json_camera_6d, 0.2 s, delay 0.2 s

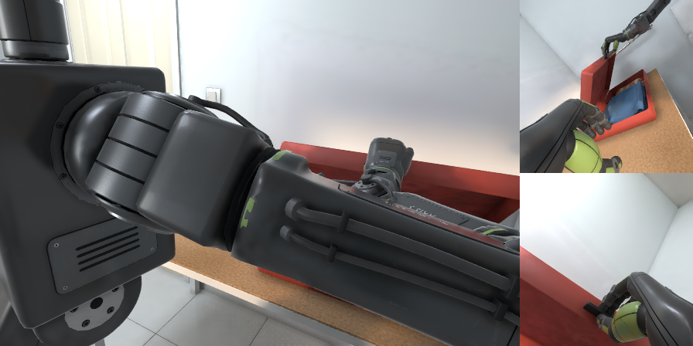R 258 -14 651, 37 22 90, 26 -96 13, 2, tips 16 41 123, 21 57 125, 5 58 124, -14 58 122, -27 56 109. L -206 21 836, 43 87 24, -89 37 27, 42, tips 15 -18 124, 21 -75 125, 4 -75 125, -13 -76 122, -28 -77 110. Base. Camera 501, 4 -94 -33
{"right": {"position": [0.258, -0.014, 0.651], "rotation": [-0.890, -0.189, 0.415, 0.263, -0.956, 0.127], "gripper": 0.002, "thumb": [0.016, 0.041, 0.123], "index": [0.021, 0.057, 0.125], "middle": [0.005, 0.058, 0.124], "ring": [-0.014, 0.058, 0.122], "little": [-0.027, 0.056, 0.109]}, "left": {"position": [-0.206, 0.021, 0.836], "rotation": [-0.147, 0.327, -0.934, -0.890, 0.368, 0.268], "gripper": 0.042, "thumb": [0.015, -0.018, 0.124], "index": [0.021, -0.075, 0.125], "middle": [0.004, -0.075, 0.125], "ring": [-0.013, -0.076, 0.122], "little": [-0.028, -0.077, 0.110]}, "base": [0.000, 0.000, 0.000]}

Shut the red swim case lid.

{"right": {"position": [0.242, 0.029, 0.639], "rotation": [-0.890, -0.192, 0.414, 0.225, -0.974, 0.033], "gripper": 0.000, "thumb": [0.020, 0.055, 0.118], "index": [0.020, 0.049, 0.122], "middle": [0.004, 0.056, 0.124], "ring": [-0.013, 0.056, 0.121], "little": [-0.027, 0.055, 0.109]}, "left": {"position": [-0.207, 0.021, 0.836], "rotation": [-0.146, 0.326, -0.934, -0.890, 0.368, 0.268], "gripper": 0.042, "thumb": [0.015, -0.019, 0.125], "index": [0.021, -0.075, 0.125], "middle": [0.004, -0.075, 0.125], "ring": [-0.012, -0.075, 0.122], "little": [-0.028, -0.077, 0.110]}, "base": [0.000, 0.000, 0.000]}
